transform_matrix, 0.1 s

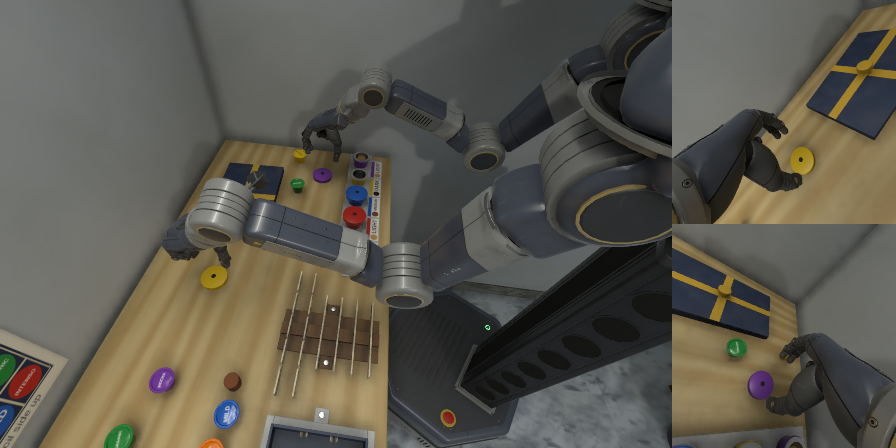R 576 7 86, 2 0 -100, 99 17 2, 64, tips 15 7 124, 24 86 126, 6 86 126, -10 40 66, -21 39 60. L 545 401 90, 2 -1 -100, -99 -15 -1, 66, tips 15 -6 125, 24 -87 126, 6 -87 126, -10 -40 66, -21 -39 60. Base. Camera 162 528 595, 36 -53 -77, -80 -60 4
right matrix: -0.167 0.986 0.018 0.576 0.986 0.167 0.000 0.007 -0.003 0.018 -1.000 0.086; gripper: 0.064; thumb: 0.015 0.007 0.124; index: 0.024 0.086 0.126; middle: 0.006 0.086 0.126; ring: -0.010 0.040 0.066; little: -0.021 0.039 0.060
left matrix: 0.155 -0.988 0.015 0.545 -0.988 -0.155 -0.006 0.401 0.008 -0.014 -1.000 0.090; gripper: 0.066; thumb: 0.015 -0.006 0.125; index: 0.024 -0.087 0.126; middle: 0.006 -0.087 0.126; ring: -0.010 -0.040 0.066; little: -0.021 -0.039 0.060
base: 0.000 0.000 0.000

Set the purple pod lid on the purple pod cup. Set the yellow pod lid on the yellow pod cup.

right matrix: -0.167 0.986 0.018 0.576 0.986 0.167 0.001 0.006 -0.002 0.018 -1.000 0.086; thumb: 0.015 0.007 0.125; index: 0.024 0.087 0.126; middle: 0.006 0.087 0.126
left matrix: 0.164 -0.986 0.020 0.549 -0.986 -0.164 0.000 0.413 0.003 -0.020 -1.000 0.085
base: 0.000 0.000 -0.001
